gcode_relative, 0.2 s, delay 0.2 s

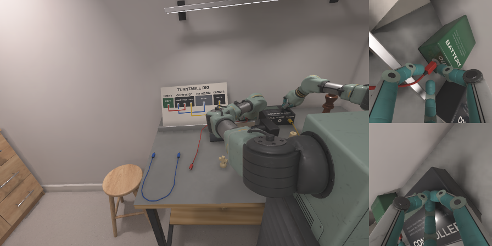R 798 -157 85, 59 16 -79, -77 -20 -61, 0, tips 0 -6 147, 5 2 146, -5 2 146. L 750 76 60, 70 -3 -71, 71 -3 71, 25, tips 0 21 146, 18 -10 147, -18 -11 147. Base. Camera -232 342 629, 85 11 -51, 6 -99 -10

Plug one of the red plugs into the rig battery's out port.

T1 G91 G1 X0.0 Y0.0 Z0.0 A0.0 B0.0 C0.0 S32.7
T2 G91 G1 X2.1 Y-1.2 Z-2.5
